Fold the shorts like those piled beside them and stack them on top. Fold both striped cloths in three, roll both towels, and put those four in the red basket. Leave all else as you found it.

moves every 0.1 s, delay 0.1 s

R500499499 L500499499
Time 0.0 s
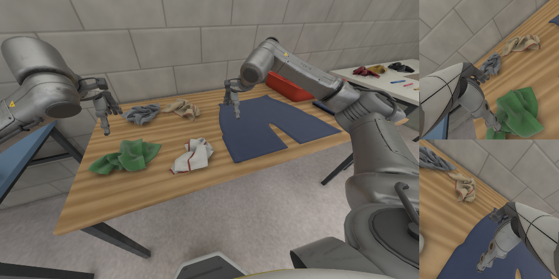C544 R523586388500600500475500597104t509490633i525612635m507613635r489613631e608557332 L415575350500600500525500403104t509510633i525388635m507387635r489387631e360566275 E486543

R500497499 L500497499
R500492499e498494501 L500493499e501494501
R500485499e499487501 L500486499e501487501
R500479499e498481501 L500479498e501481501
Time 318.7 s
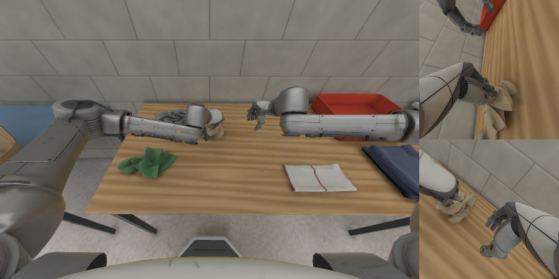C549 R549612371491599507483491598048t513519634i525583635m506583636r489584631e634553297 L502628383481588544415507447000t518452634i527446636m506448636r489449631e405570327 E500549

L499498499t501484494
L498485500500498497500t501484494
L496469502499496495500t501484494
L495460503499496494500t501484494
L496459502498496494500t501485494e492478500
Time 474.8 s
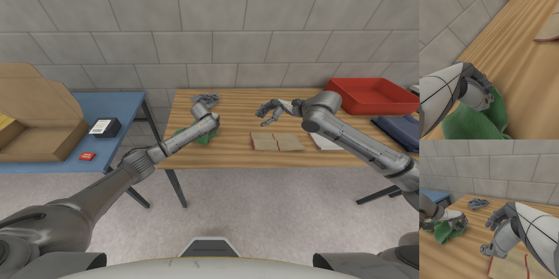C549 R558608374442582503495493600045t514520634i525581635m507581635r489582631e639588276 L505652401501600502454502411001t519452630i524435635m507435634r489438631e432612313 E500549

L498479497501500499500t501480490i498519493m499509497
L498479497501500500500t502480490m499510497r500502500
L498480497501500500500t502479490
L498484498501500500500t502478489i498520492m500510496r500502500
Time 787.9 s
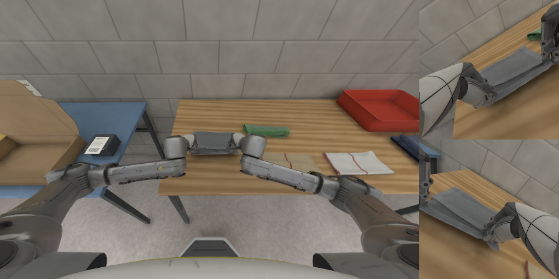C549 R527648360486599507498493600000t517545636i528558637m503556637r489551631e612614289 L480648358514599507497507400000t518453633i525447636m508442636r488448631e389609298 E500549

R500485504496499500500t505541480 L499485506496500500500t504470484
R501487503496500500500t505541480 L500487505496501501500t504470484e501486512
R501492502t505541480 L500492503t504470484e501490508
Rt505541480 Lt504470484e500495504
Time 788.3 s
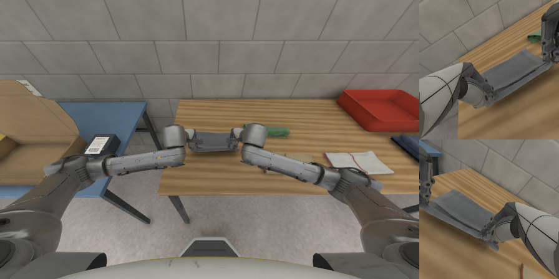C549 R527642362486599501497499600000t517545636i528558637m503556637r489551631e612610294 L480642361514599500496501400000t518453633i525447636m508442636r488448631e389604302 E500549

Rt505541480 Lt504470484
Rt505541480 Lt504470484
R500495501t505541480 L500495502t504470484
R500484508t505541480 L500485509t504470484
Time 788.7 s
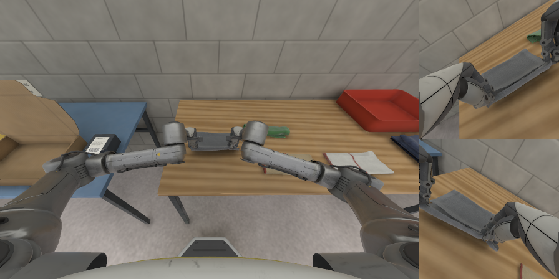C549 R527641362486599500497500600000t517545636i528558637m503556637r489551631e612610295 L480642361514599499496500400000t518453633i525447636m508442636r488448631e389603303 E500549

R500475514t505541480 L500475515t504470484
R501470517t505541480 L499471518t504470484
R501470517t505541480 L499470519t504470484
R500470517t505541480e497479519 L499470518t504470484
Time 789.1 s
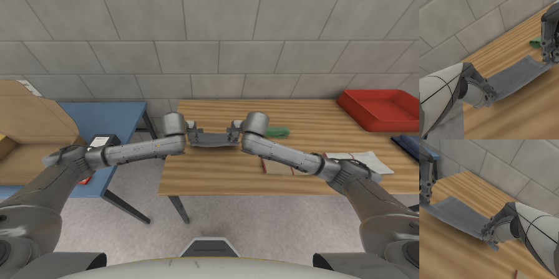C549 R527633367486599500497500600000t517545636i528558637m503556637r489551631e611605299 L480634366514599499496500400000t518453633i525447636m508442636r488448631e390598307 E500549

R500470517t505541480 L500470518t504470484
R501470517t505541480 L500470518t504470484e504479514
R501470517t505541480 L499470518t504470484e504478513
R500471517501500500500t505541480 L499471518502499500500t504470484e505481512
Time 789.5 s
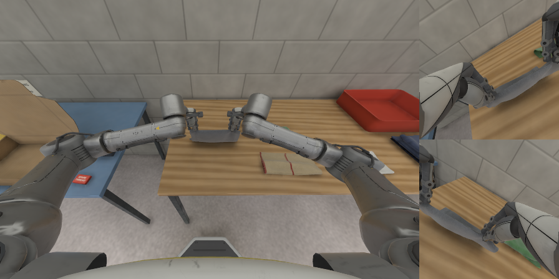C549 R527621375486599500497500600000t517545636i528558637m503556637r489551631e610597306 L480622374514599499496500400000t518453633i525447636m508442636r488448631e392590313 E500549

R500471518502500500500t505541480 L499471518t504470484
R500472517502500500500t505541480 L499472518502500500500t504470484
R500472518502500500500t505541480 L499471518502500500500t504470484
R500472518502500500500t505541480 L499472518502500500500t504470484
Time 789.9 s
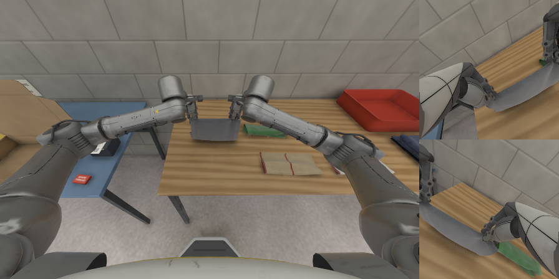C549 R527610382486599501497498600000t517545636i528558637m503556637r489551631e607590312 L480610382514599501496501400000t518453633i525447636m508442636r488448631e394582317 E500549

R500472518503500500500t505541480 L500472518502499500500t504470484
R500472518t505541480 L500472519503499500500t504470484
R501471517502500500500t505541480 L500472517t504470484
R501472514502501500500t505541480 L499473514502500500500t504470484
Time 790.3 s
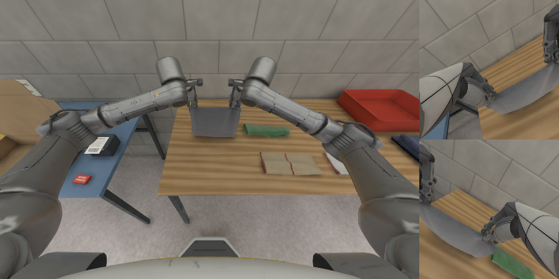C549 R527599390486599504497496600000t517545636i528558637m503556637r489551631e604583317 L480598390514599504497504400000t518453633i525447636m508442636r488448631e397575321 E500549

R500472512503501499500t505541480 L500472511502500500500t504470484
R500473510t505541480 L499473510502500500500t504470484e505483506
R500472510502500500500t505541480 L500473510502500500500t504470484e505481506
R500473511t505541480 L499473511502500500500t504470484
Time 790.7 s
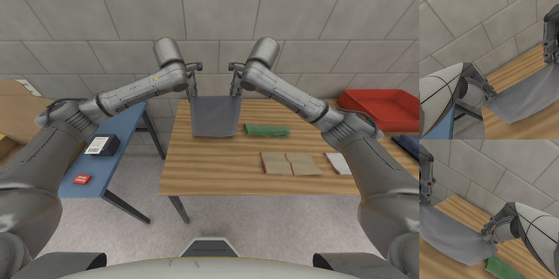C549 R527588396486599506498493600000t517545636i528558637m503556637r489551631e602576321 L480588396514599506497506400000t518453633i525447636m508442636r488448631e399569324 E500549

R500477509502500500500t505541480 L500477509502499500500t504470484
R500486504t505541480 L499486505t504470484
Rt505541480 Lt504470484
Rt505541480 Lt504470484
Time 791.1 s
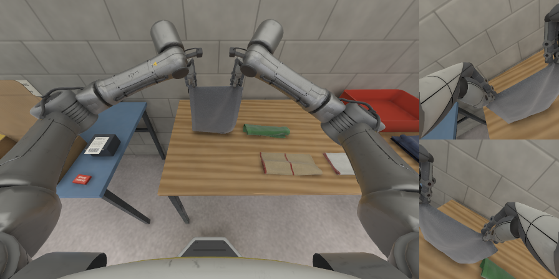C549 R527579400486599508498492600000t517545636i528558637m503556637r489551631e600571323 L480579400515599508498508400000t518453633i525447636m508442636r488448631e401563326 E500549

Rt505541480 Lt504470484
Rt505541480 Lt504470484
Rt505541480 Lt504470484
Rt505541480 Lt504470484
